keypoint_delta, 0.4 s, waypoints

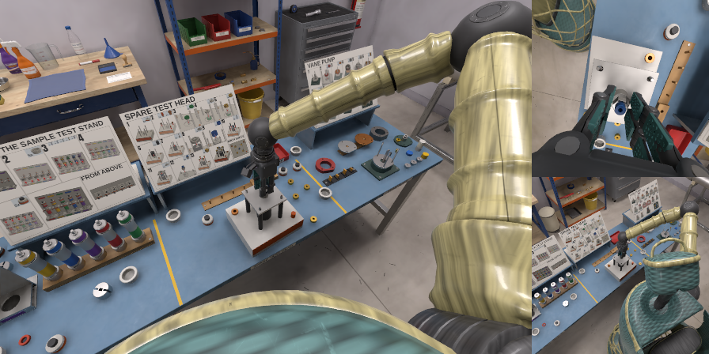R -8 654 543, 0 100 0, -48 0 88, 27. Head -16 48. Camera 884, 0 74 67, 100 0 0

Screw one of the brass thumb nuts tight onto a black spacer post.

R502475501510501480488501521
